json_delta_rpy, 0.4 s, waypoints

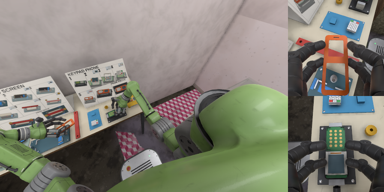R 494 13 57, 1 64 -77, 100 0 0, 28, tips 18 -22 130, 18 22 131, -18 25 132, -18 -25 133. L 509 330 110, 23 -65 -72, -94 -34 0, 37, tips 18 27 147, 18 -27 147, -18 -29 147, -18 29 147. Base. Camera 99 -32 716, 52 -26 -81, -45 -89 0

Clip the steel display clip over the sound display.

{"right": {"position": {"x": 0.5, "y": 0.4, "z": 1.3}, "rotation": {"roll": 0.5, "pitch": -0.2, "yaw": 0.0}, "grip": 0.34, "thumb": {"thumb_x": 0.0, "thumb_y": -10.0, "thumb_z": 0.0}, "index": {"index_x": 0.0, "index_y": 9.0, "index_z": 0.0}, "middle": {"middle_x": 0.0, "middle_y": -10.9, "middle_z": -8.9}, "ring": {"ring_x": 0.0, "ring_y": 13.1, "ring_z": -10.0}}, "left": {"position": {"x": -0.4, "y": 0.1, "z": 0.2}, "rotation": {"roll": 0.1, "pitch": 0.2, "yaw": -0.6}, "thumb": {"thumb_x": 0.0, "thumb_y": 0.3, "thumb_z": -0.2}, "index": {"index_x": 0.0, "index_y": 0.2, "index_z": 0.0}, "middle": {"middle_x": 0.0, "middle_y": 38.0, "middle_z": -16.0}, "ring": {"ring_x": 0.0, "ring_y": -37.9, "ring_z": -15.9}}, "base": {"forward": 0.0, "left": -0.2, "turn_left": 0.0}}
